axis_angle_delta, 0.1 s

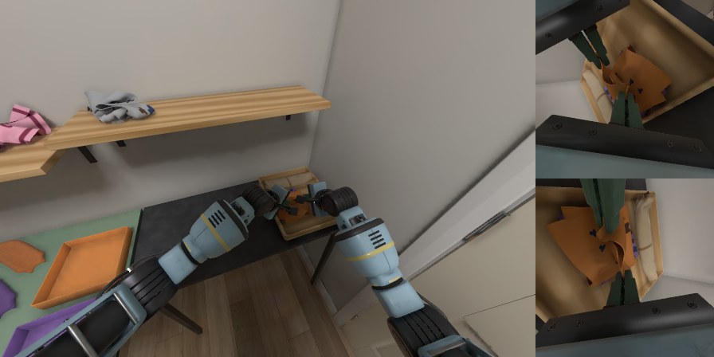R 648 -152 74, 69 22 -69, 66 19 72, 3. L 624 -68 71, 54 -47 -70, -49 50 -71, 3. Base. Head 0 42. Camera 180 0 596, 74 0 -67, 0 -100 0

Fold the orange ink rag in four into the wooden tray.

right position: -0.1 0.0 -0.1; rotation: -0.68 0.73 0.01 0.4; gripper: 0.4
left position: -0.2 0.0 -0.1; rotation: 0.00 0.71 0.71 0.7; gripper: 0.4
base: 0.0 0.0 0.0
